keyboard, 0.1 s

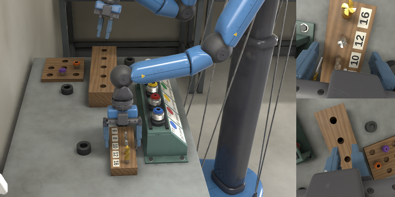R -148 694 1511, -18 94 -30, -98 -16 9, 23. L -51 886 1096, 3 97 -26, -100 0 -10, 94. Base. Camera 947, 2 54 84, 100 -4 0

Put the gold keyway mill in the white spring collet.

L> f7 w1
